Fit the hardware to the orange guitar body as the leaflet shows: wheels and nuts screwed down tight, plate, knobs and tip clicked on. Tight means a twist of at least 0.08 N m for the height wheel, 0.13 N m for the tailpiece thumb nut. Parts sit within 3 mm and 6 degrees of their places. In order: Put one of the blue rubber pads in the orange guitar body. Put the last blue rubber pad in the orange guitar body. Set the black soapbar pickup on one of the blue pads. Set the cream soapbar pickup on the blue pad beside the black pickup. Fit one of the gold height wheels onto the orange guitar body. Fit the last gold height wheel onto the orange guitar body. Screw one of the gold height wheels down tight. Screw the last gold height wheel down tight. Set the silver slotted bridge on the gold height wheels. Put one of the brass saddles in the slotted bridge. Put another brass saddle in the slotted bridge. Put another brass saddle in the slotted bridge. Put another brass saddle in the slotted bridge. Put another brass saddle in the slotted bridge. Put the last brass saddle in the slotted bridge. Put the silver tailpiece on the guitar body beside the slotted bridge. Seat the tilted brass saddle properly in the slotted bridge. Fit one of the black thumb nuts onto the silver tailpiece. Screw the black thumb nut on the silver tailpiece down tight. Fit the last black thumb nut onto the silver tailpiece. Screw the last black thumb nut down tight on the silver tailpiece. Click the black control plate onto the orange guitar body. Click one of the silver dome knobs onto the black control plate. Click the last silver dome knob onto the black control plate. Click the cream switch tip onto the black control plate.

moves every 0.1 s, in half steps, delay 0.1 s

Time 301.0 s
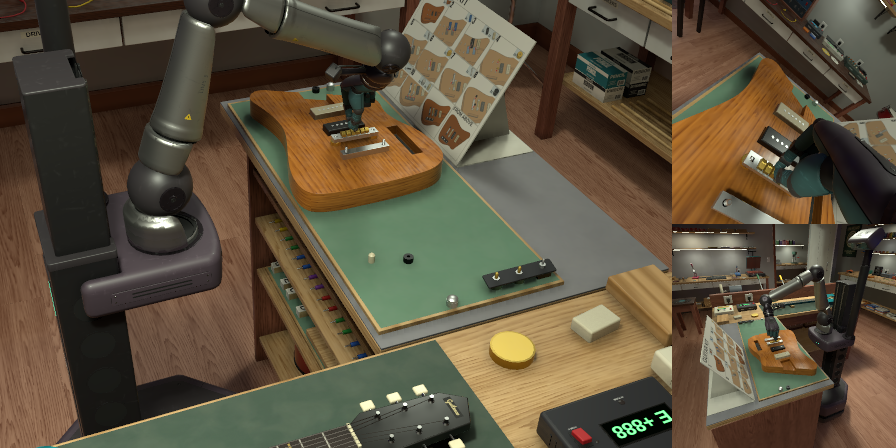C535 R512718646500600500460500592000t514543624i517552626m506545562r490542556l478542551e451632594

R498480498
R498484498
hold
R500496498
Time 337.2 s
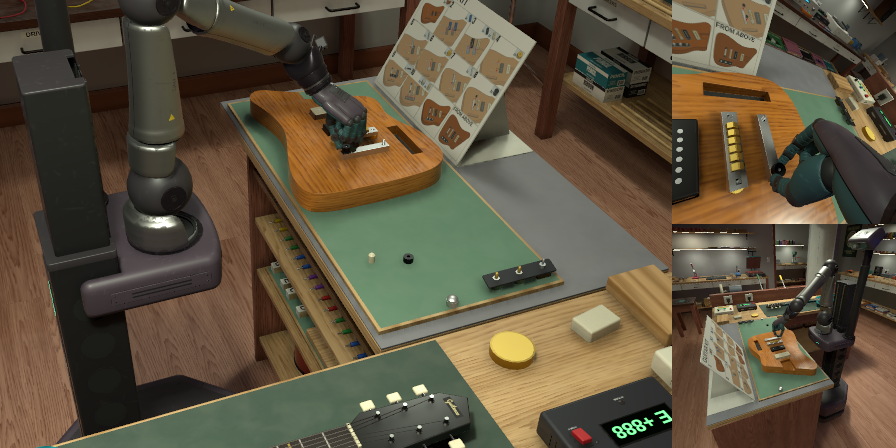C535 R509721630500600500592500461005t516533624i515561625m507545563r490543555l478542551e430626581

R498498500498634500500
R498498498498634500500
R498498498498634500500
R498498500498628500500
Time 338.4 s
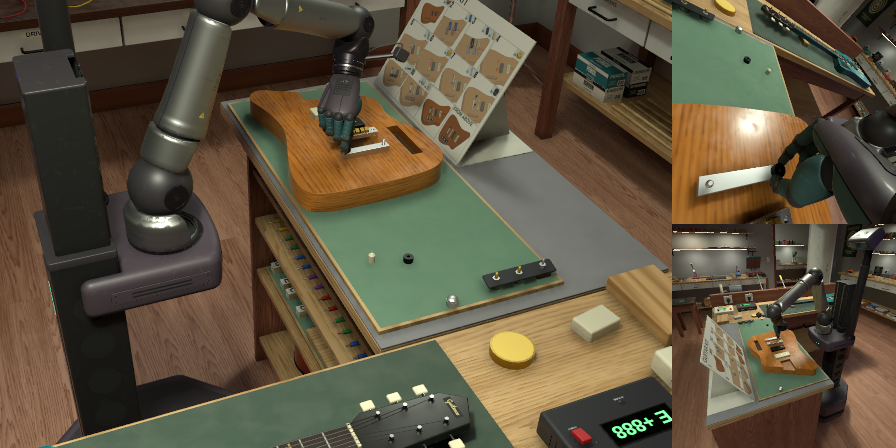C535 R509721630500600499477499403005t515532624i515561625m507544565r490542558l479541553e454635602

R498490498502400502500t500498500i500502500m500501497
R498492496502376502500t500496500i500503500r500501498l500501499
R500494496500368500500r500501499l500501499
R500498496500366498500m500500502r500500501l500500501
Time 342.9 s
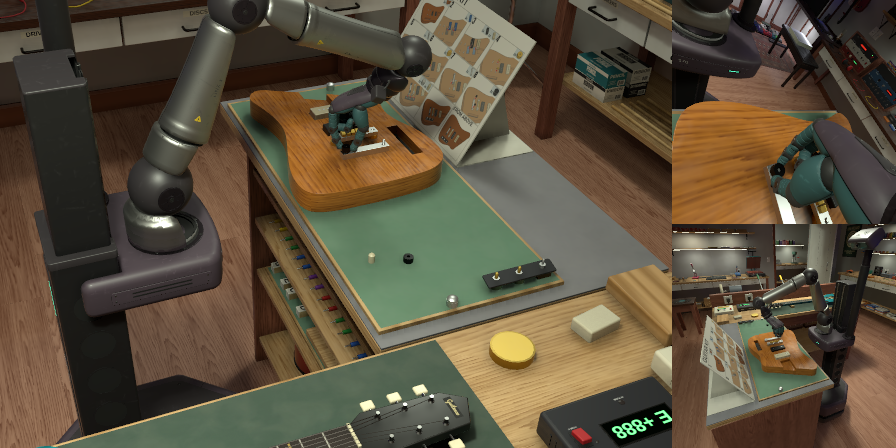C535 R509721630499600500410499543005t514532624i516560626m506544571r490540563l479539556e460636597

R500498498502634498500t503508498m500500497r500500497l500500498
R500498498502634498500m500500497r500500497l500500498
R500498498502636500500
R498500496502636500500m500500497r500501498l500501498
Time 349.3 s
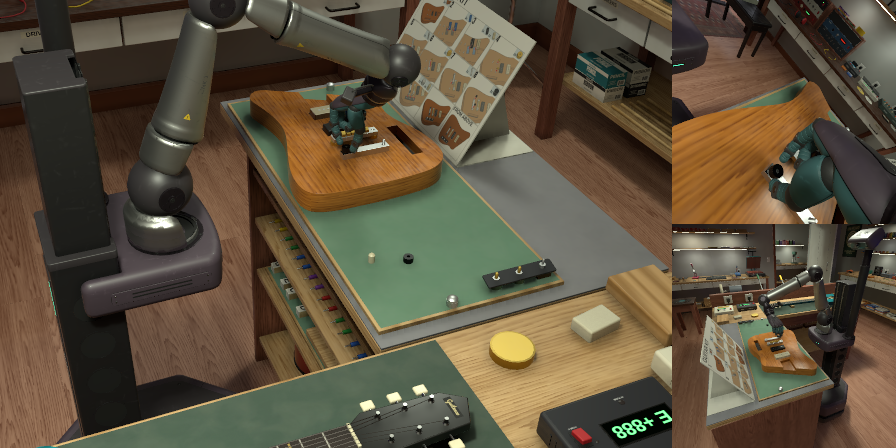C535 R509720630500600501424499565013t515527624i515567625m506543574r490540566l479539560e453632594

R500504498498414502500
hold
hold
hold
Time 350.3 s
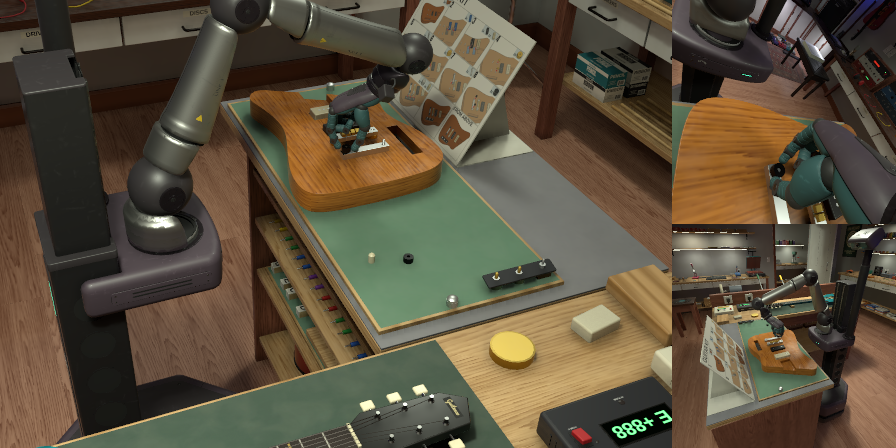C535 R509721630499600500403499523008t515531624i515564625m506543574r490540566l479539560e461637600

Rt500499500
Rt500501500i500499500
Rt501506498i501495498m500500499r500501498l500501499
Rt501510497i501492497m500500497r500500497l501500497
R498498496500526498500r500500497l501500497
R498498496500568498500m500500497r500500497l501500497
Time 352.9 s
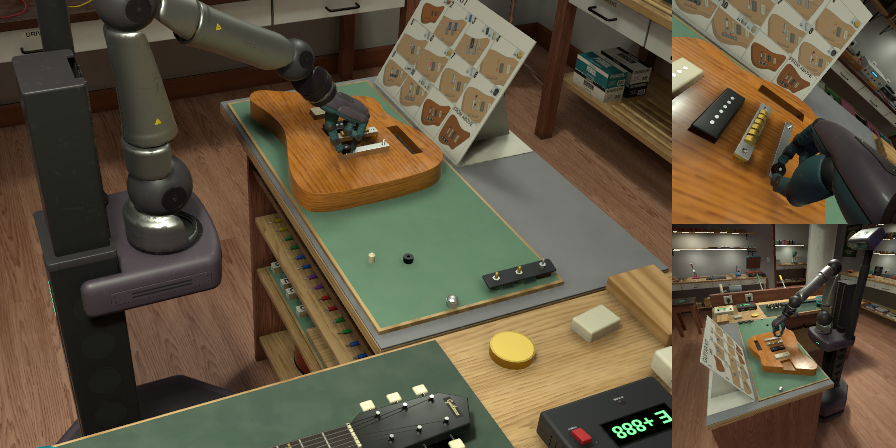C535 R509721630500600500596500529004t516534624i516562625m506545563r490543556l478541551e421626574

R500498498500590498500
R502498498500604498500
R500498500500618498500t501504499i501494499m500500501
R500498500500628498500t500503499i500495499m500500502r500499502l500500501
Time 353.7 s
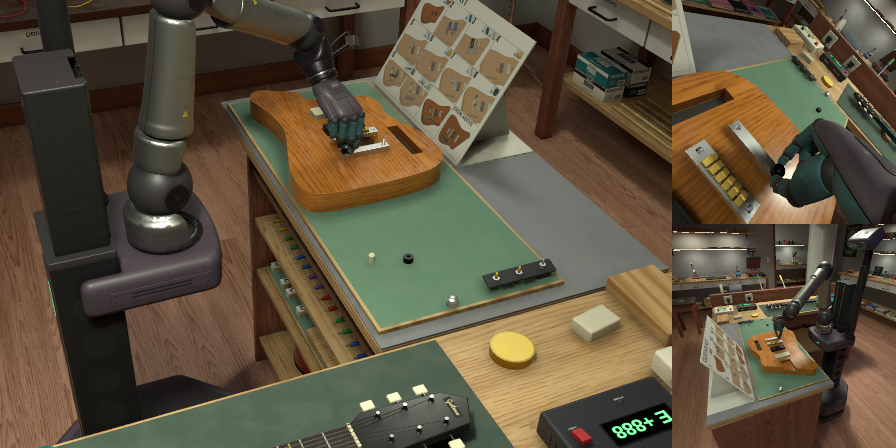C535 R509721630501600499558499418005t515532624i515561625m506545565r490542558l478541553e440628591

R498500498500632500500m500500498l500500499
R500498498500600500500i501493498
R500498498500558502500r499500499l500501499
hold
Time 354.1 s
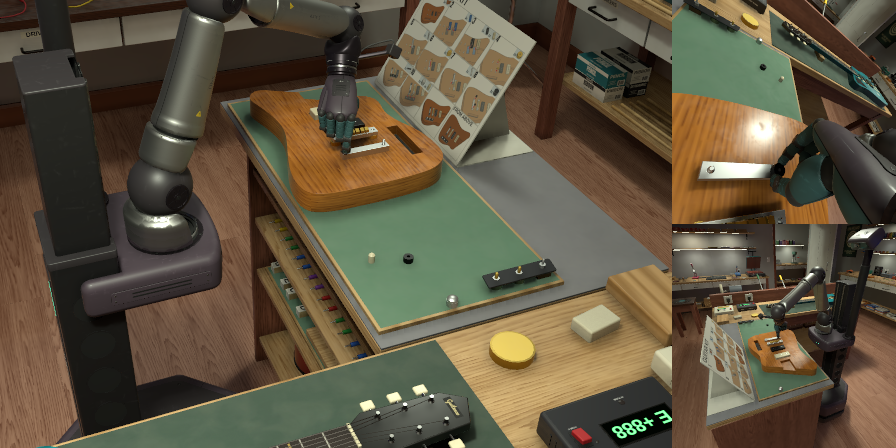C535 R509721630501600498487498401005t516533624i516561625m506545564r490543557l478541552e452634602

hold
R500500498t501506498i500496499
Rt501504499i500497499m500500501r500500501l501499501
R500498498502484500500t500502499i500498499l500499501
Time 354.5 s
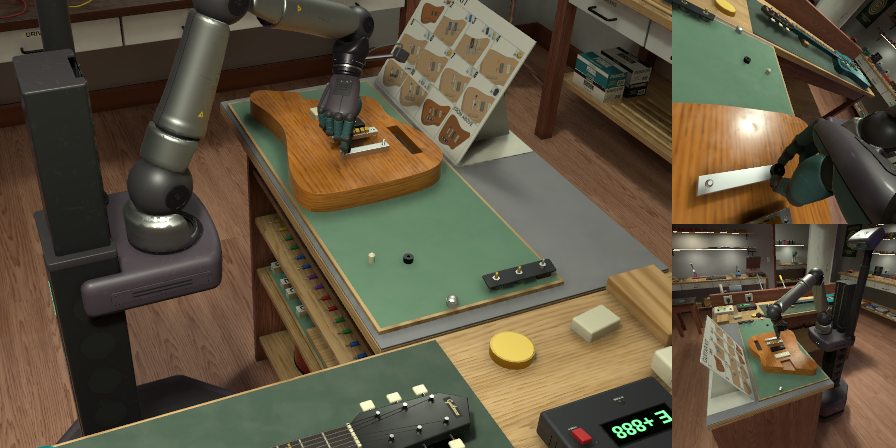C535 R509721630500600498478498403005t516533624i515561625m506545563r490543556l478542551e453635603

R500494498502444500500t500501500i500499500m500499500r500500499l500501500
R500492498502402500500t500498500i500501500m500500499r500500499l500501499
R498492496500376500500t501496500i500503500
R498494496500368500500t500496500i500503500
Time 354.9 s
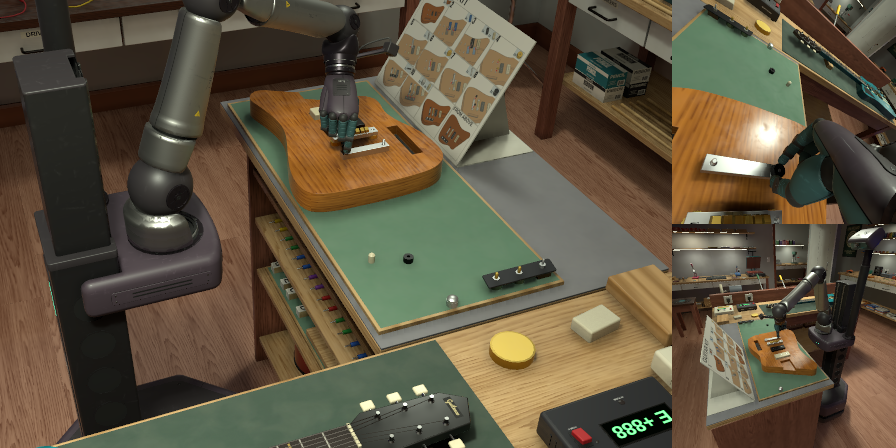C535 R509720630500600499513499401007t515531625i515563625m506544563r490543556l478542551e449633600

R498496496500366500500t500496500m500500501r500500501l500500501
R500498498500366500500t500498500m500498504r500498503l501498503
R500498498500366500500t500499500i500501500m500499507r500498506l501497505
R498498498500370500500m500500505r500499504l500499503
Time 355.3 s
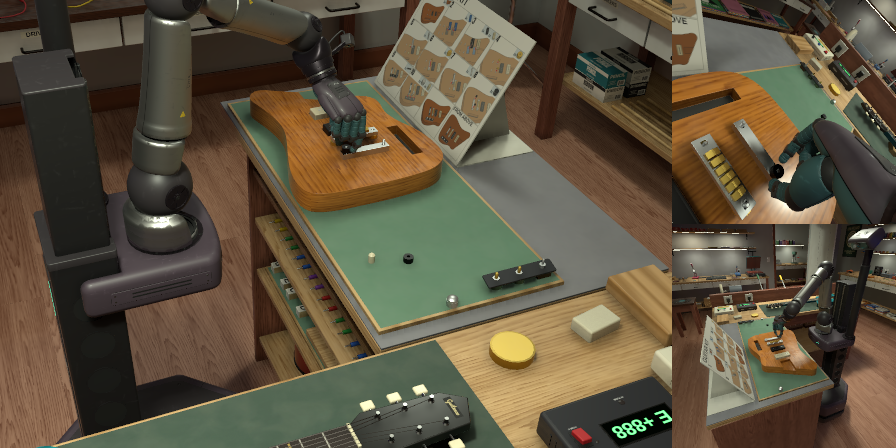C535 R509720630500600499579499438012t516527624i515566626m506543566r490541558l478541553e436627588

R498498496502382498500m500500503r500500502l500500502
R498500496502394500500m500500502r500500502l500500502
R498500496502408500500m500500502
R500498498502422500500m500500502r500500502
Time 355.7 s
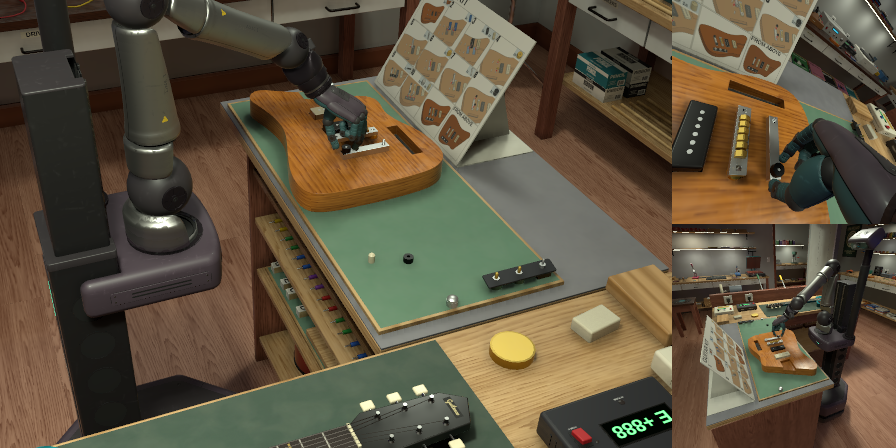C535 R508720630500600499600500502013t515527624i515566626m507543570r490541562l478540557e424626576

R502496498502434498500m500500502r500500502l501500502
R502496498502440498500m500500502r500500502
R502498498502442500500m500500502r500500502
R502498498502442500500m500501502l500499501
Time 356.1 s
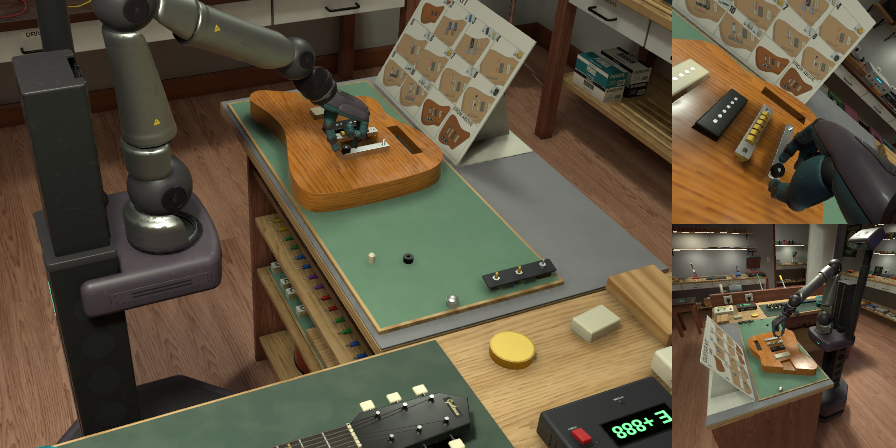C535 R508720630501600499591500541013t515527624i515566626m507543573r490541565l479540559e420626573

R502498498502440500500
R502498498502440500500
R500498500502440500500
R500498500500432500500
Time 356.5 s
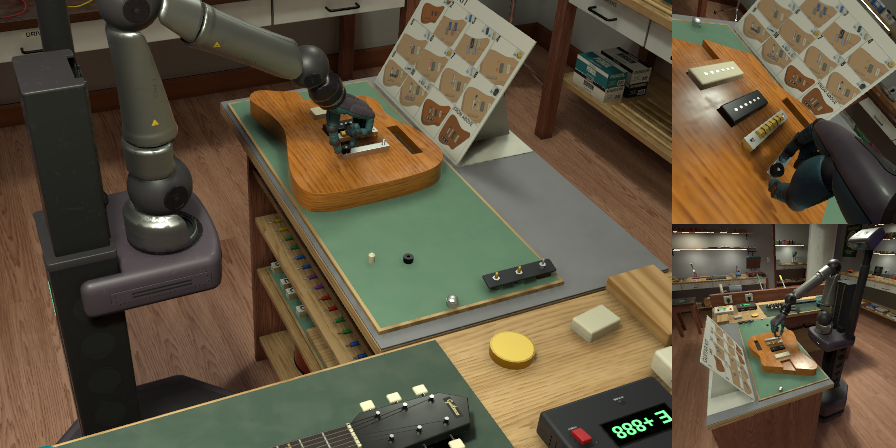C535 R509720629500600500572500569013t515527624i515566626m507544574r490541566l478539560e421626574

R500498500502418500500
R500498500502402500500
R502498500502388500500
R500498500502376500500e597516569
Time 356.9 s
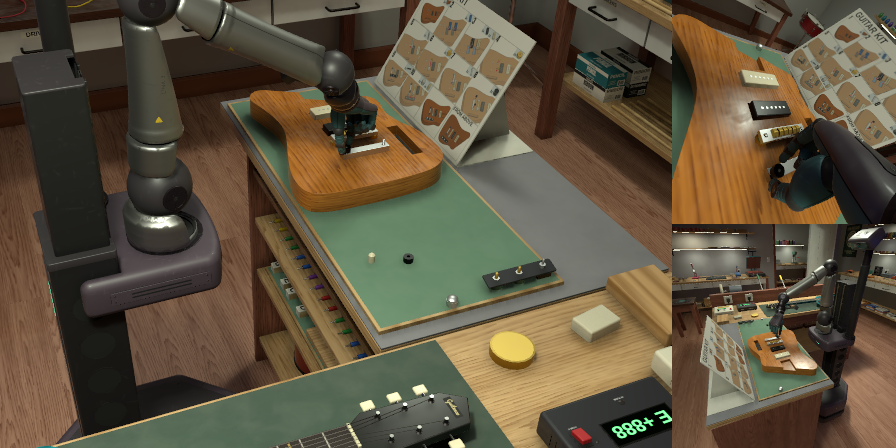C535 R509720630500600500532500595013t515527624i515566626m507544574r490541566l478539560e428626579

R500500498502370500500
R500500498500366502500
R500502496500366502500
R500504496498364502500
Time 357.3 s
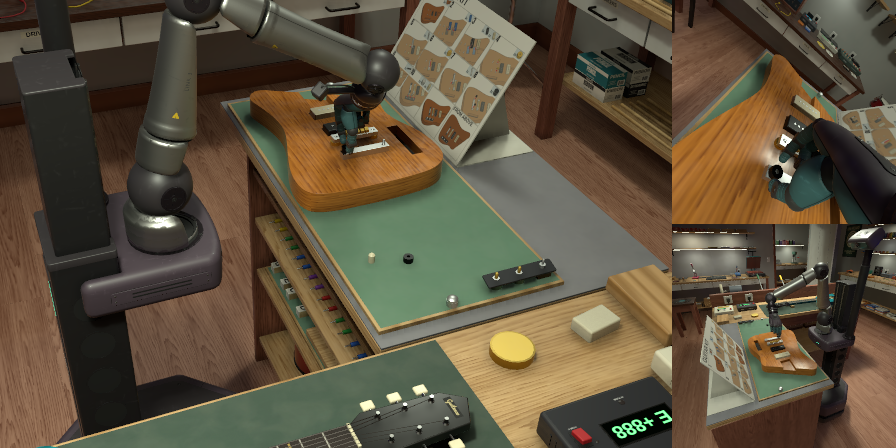C535 R509720630501600500458500591013t515527624i515566626m507544574r490541566l478539560e444629590

R498506496498366502500
R498506496498370502500e564538547
R498504498498406502500
R500502498498446502500
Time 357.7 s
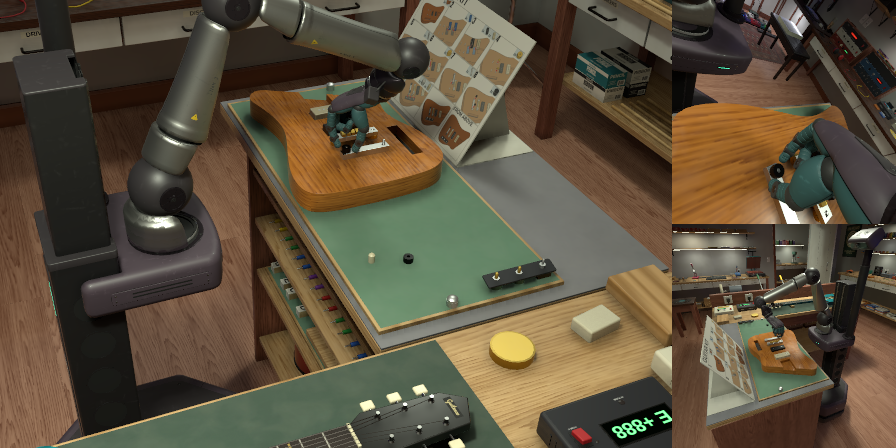C535 R509721630500600501407500536013t515527624i515566626m507544574r490541566l478539560e458635598

hold
hold
hold
hold
Rt499505500i500495500
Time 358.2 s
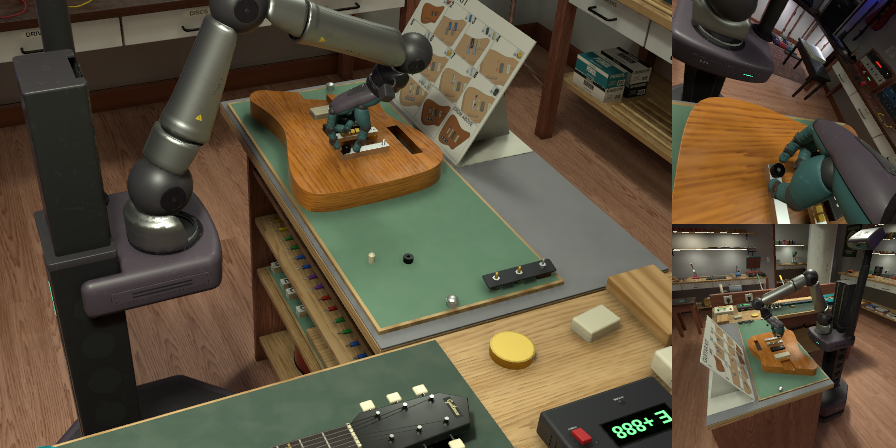C535 R509721630499600500402499522013t515527624i515566626m507544574r490541566l478539560e461637601

hold
Rt500505500i500494500
Rt500505500i500495500
Rt500502499i500497499
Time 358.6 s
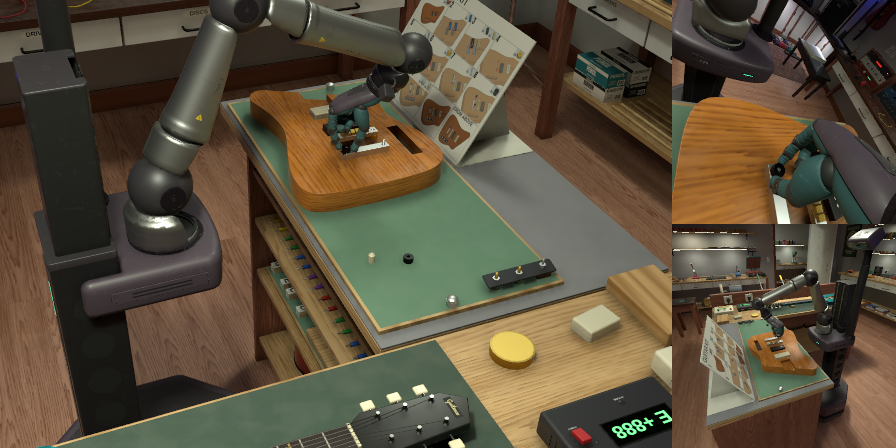C535 R509721630499600500402499522006t515531625i515562626m507544574r490541566l478539560e461637601

Rt501506498i501493497m500500498r500500499l501501499
Rt501508497i502490496m500500497r500500497l501501497
Rm500500497
R498498496500522500500t501508498i501491498m500500497r500500497l501500497
R498498496500564500500m500500497r500500497
R498498496502604500500m500500497l500500498
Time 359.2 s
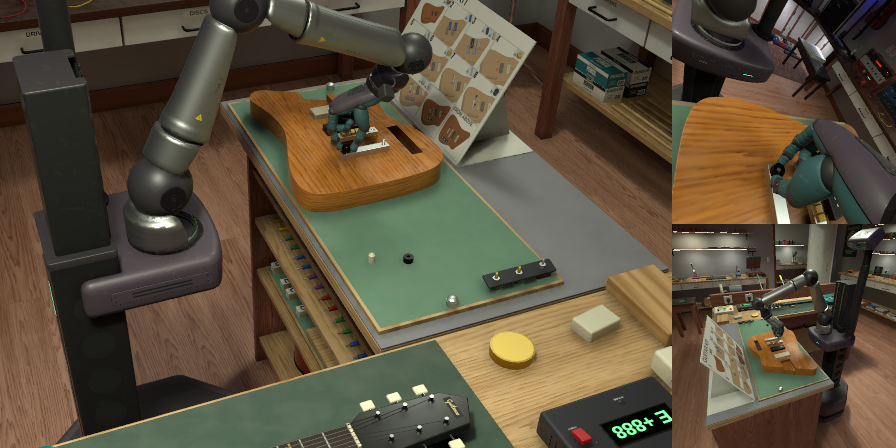C535 R509721630499600500403499524005t515532624i516560625m507544571r490541563l479540557e460637601

R500498496502628498500m500500497r500500497l500500498
R500498496502638498500
R500498496500640500500t503509498m500500497r500501497l500501498
R500498496502640500500
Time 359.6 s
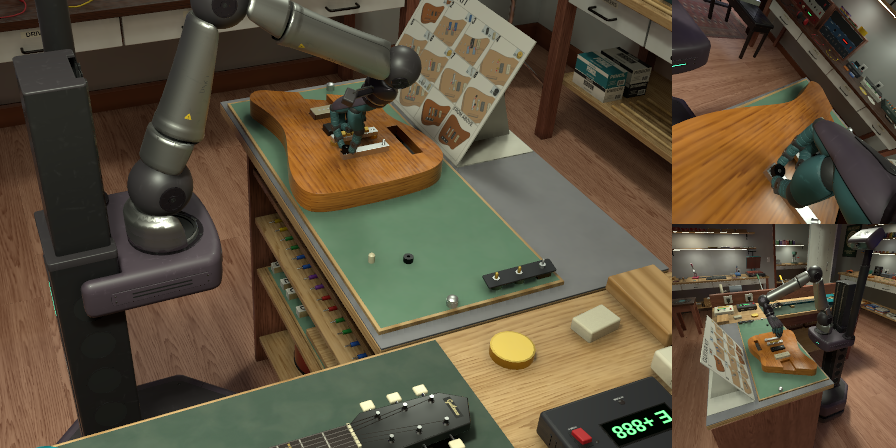C535 R509721630500600500438500578005t513532624i516560626m507544567r490540559l479540554e452632594

R500498496502640500500m500500497r500501498l500501498
R498498496502632498500
R498498496502618498500m500501498r500501499l500501499
R498500496500606498500
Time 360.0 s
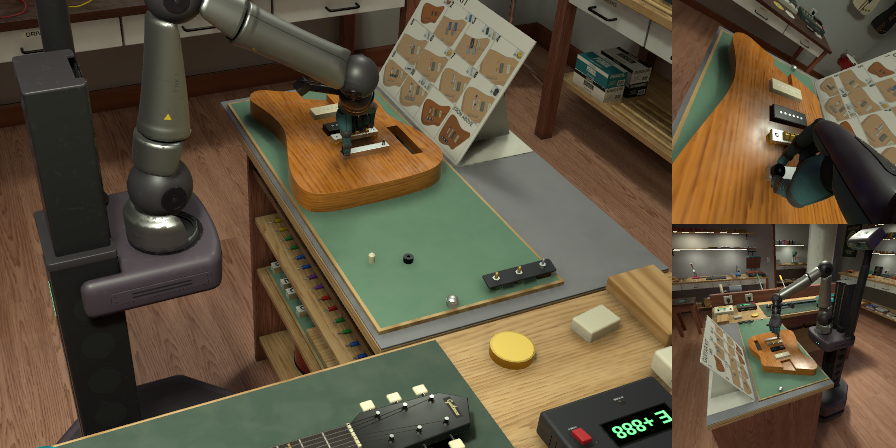C535 R509721630500600500513500599005t514532624i515560626m507544564r490541557l478541552e435627584

R498500498500592498500
R498500498500578498500
R498500498500566498500
R498500498500560498500
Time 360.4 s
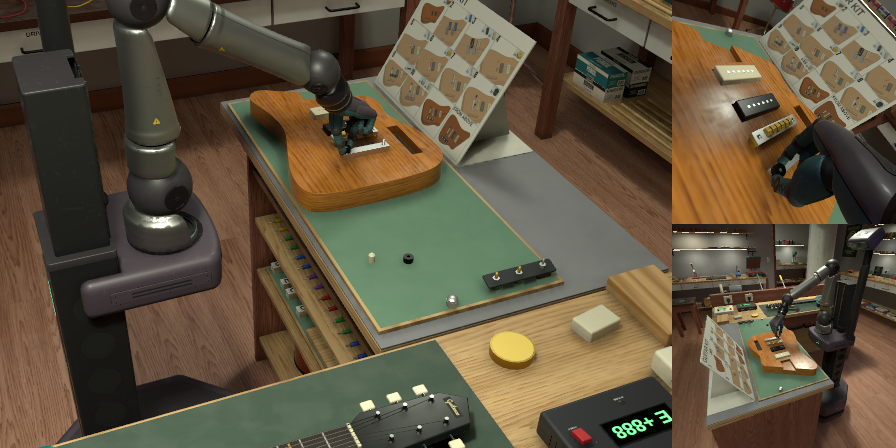C535 R509721630500600500564500576005t514533624i515561626m507545563r490542557l478542551e424626576

R498500498500558498500
R498500498500558498500
R500500498500558500500
R500500498500560500500
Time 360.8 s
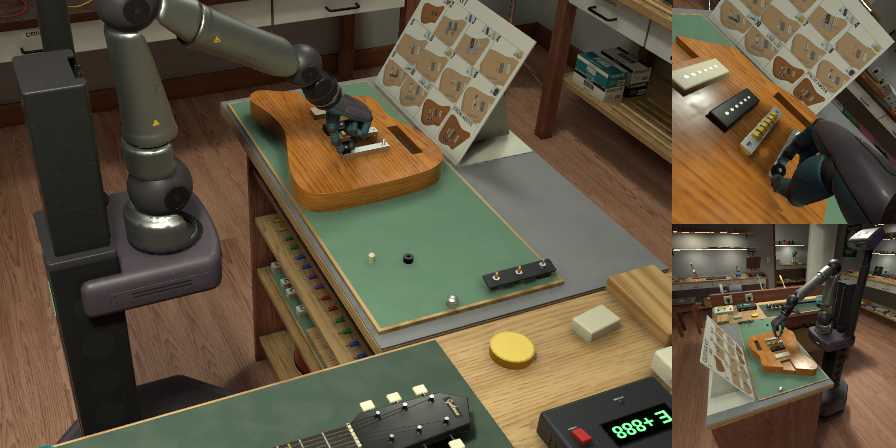C535 R509721630500600500587499550005t514533624i515561626m507545563r490542557l478542551e421626573

R500500496498560500500
R500500496498562498500
R500500496498576498500
R500500498498594498500
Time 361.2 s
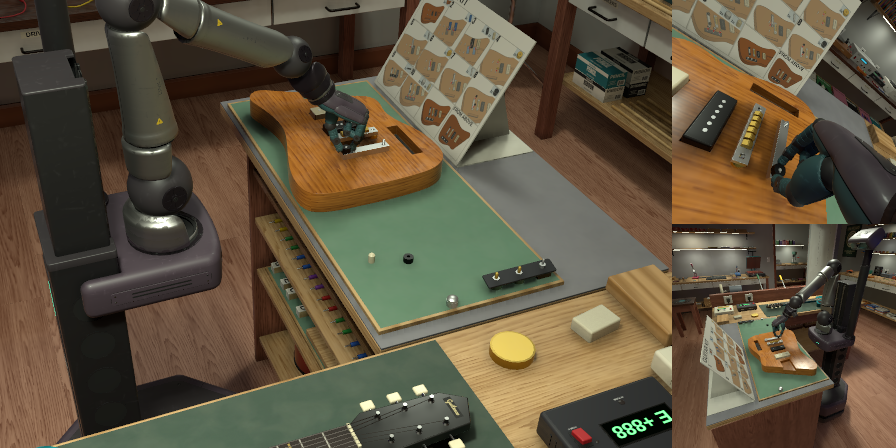C535 R509721630500600500598500518005t515533624i515561626m507545563r490542557l478542551e421626574

R500500498500612498500
R500500498500626498500
R500500498498634498500
R498498500498638500500
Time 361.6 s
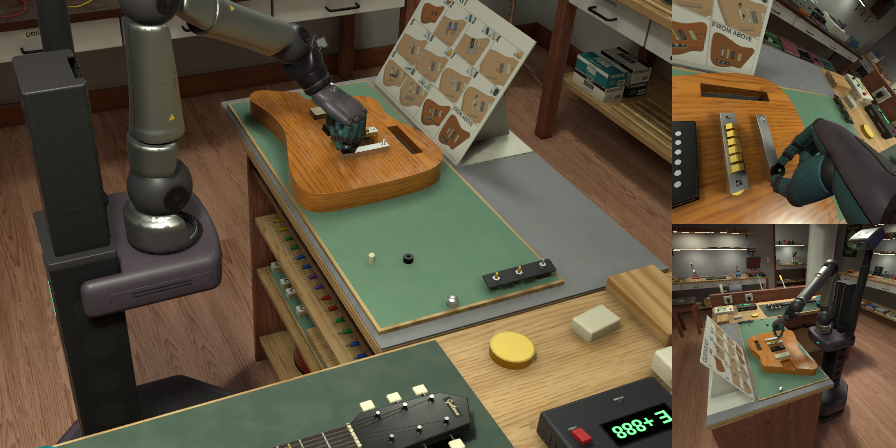C535 R509721630501600500591499459005t515533624i515560626m507545563r490542557l478542551e430626581

R498498500498638500500
R498500500500638500500t504508498r499501499
R498500500500614500500
R498498500500572502500
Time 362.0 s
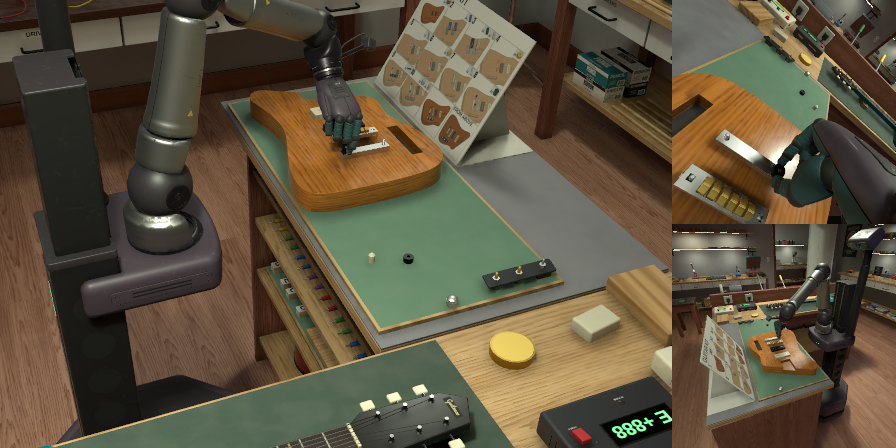C535 R509721630501600499533499406005t513533624i516560626m507545563r490542556l478542551e444630596

hold
R500498498
hold
R500500498500500500500t503507498i501493498
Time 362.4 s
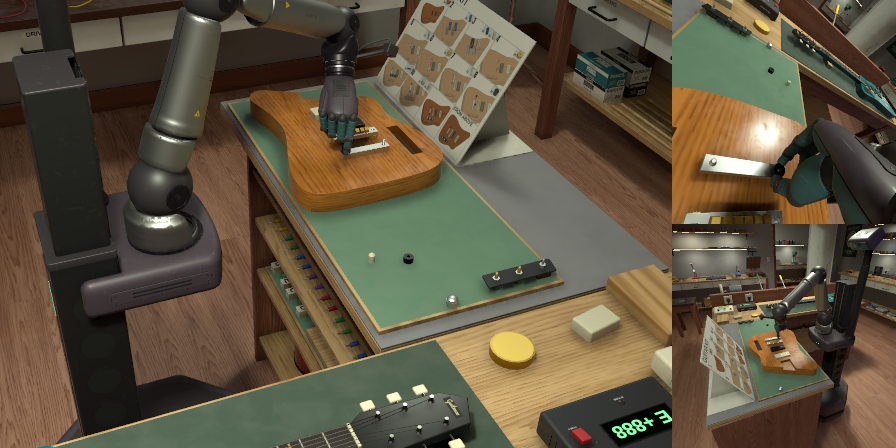C535 R509721630500600499502499400005t515533624i515560626m507545563r489543556l478542551e449633601

Rt502504499i500496499m500499501r500500501
R500500498500494500500t501503499i500497499l501499501
R500500498500460500500t500501500i500499500m500500501l500500501
R500500498500424500500t500499500i500501500m500501499r500500499l500501500
R500500498500396500500t500497500i500503500l500501499
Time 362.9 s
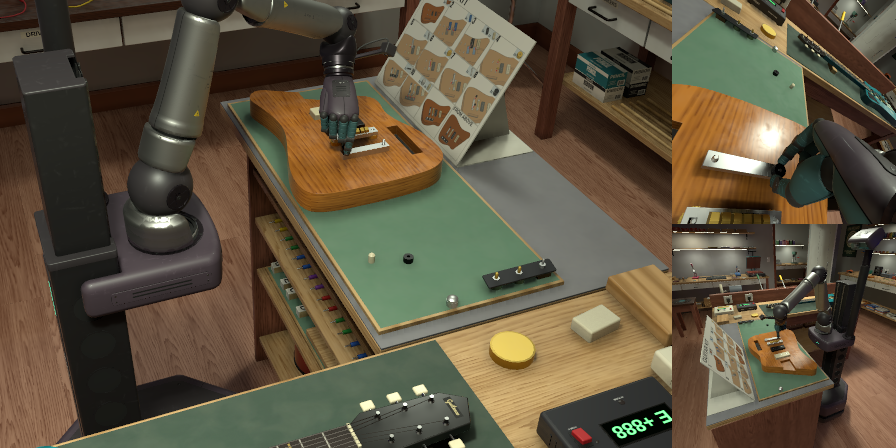C535 R509721630500600499514499401006t516532624i515562626m507545564r490543557l478541552e449632600

R498500498500384500500t500495500i500504500
R498500498500382500500t500495500i500505499m500500503r500499504l501498502
R498500498500386500500t500498500i500503499m499498506l501497505
R498500498500420500500i500501500m499498508r500497505l500499503
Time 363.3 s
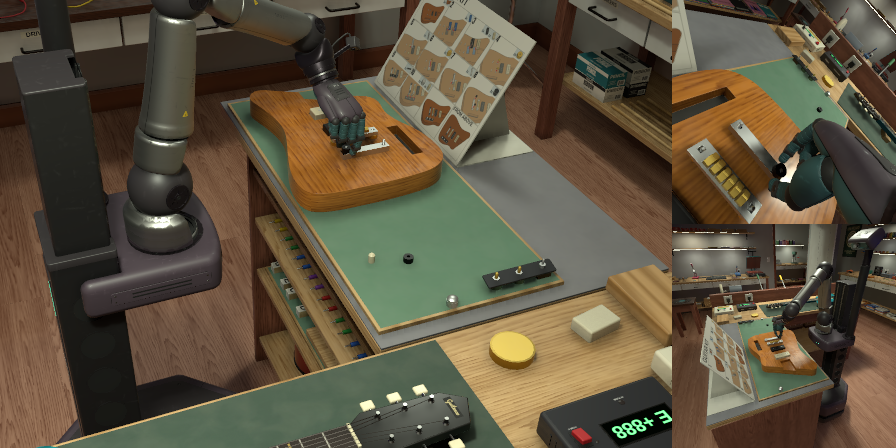C535 R509722630500600499572499430014t516527624i515566625m507545565r490542558l478541553e438628590

R498500496500456500500m500500504r500499505l500500502
Rm500501503r500499505l500500502
Rm500500502r500501503
R500498498m500500502r500500502l500500502
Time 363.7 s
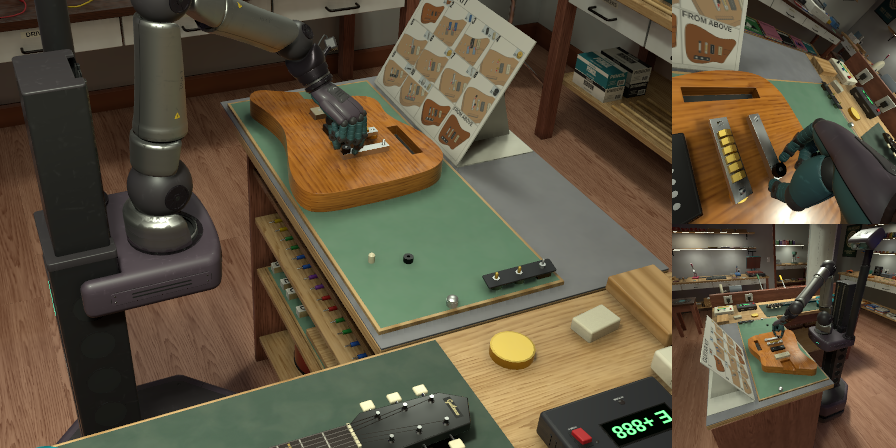C535 R509722630501600499588499453013t516527624i515567626m506544571r490540565l478540556e432626583

Rm500500502
Rt499505500i500494500m500500502l501499502
Rl501499502
R500500498t499505500i500493500
Rt500505500i500495500
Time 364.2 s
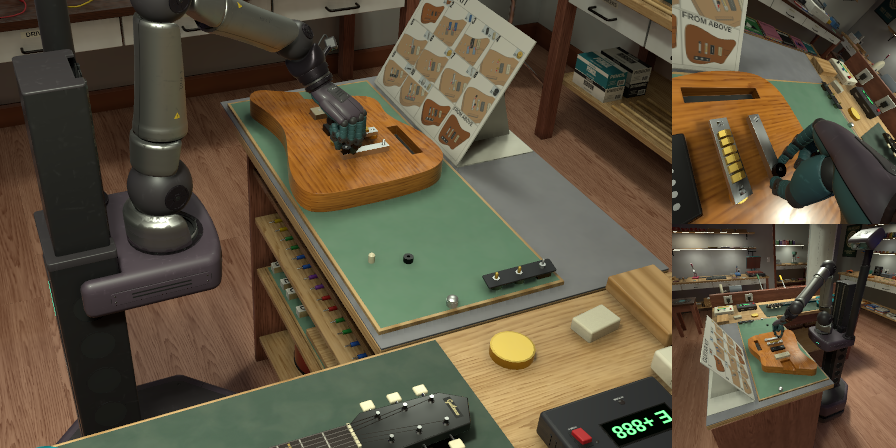C535 R509722630501600499588499452007t515531624i515563626m506544574r490540566l479539559e432626583

Rt501503499i501494498
Rt501509497i502488496m500500498r500500498l500500498
Rt502516494i503482493m500500497r500500497l501500497
Rt502518494i503481493m500500497r500500497
Rt502518494i503481493m500500497r500500497l501501497
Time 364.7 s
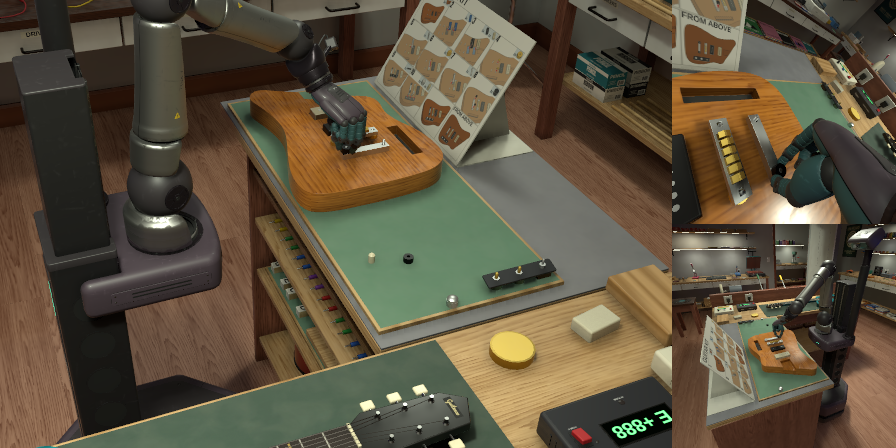C535 R509722630501600499588499452004t515533624i515560626m507544571r490540563l479539557e432626583

Rm500500497r500500497
R500500498502508500500m500500497r500500497l500500498
R500500498502524500500m500500497r500500497l500500498
R500500498502538500500
R500500498500548500500m500500497r500501497l500501498
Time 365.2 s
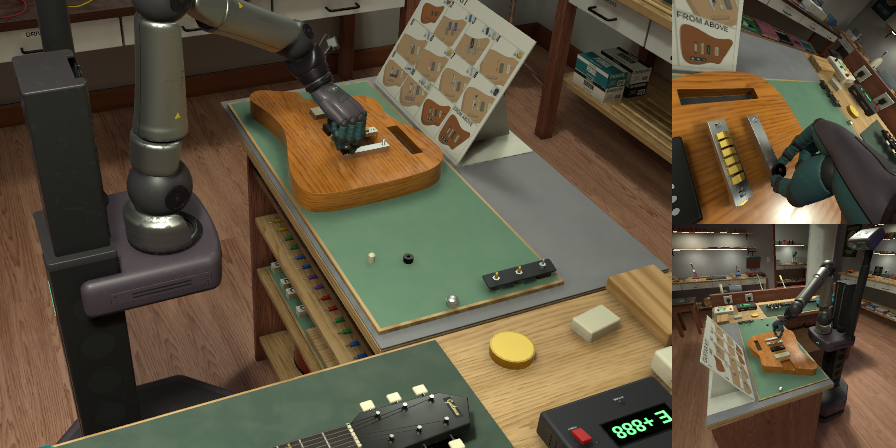C535 R509722630501600499586499448004t514533624i516560626m507544568r490540560l479540554e433626584

R498500498500550500500
R498498498500550500500t505518494m500500497
R498498498500548500500t507518494r500501499l500501499
R498498498500548500500
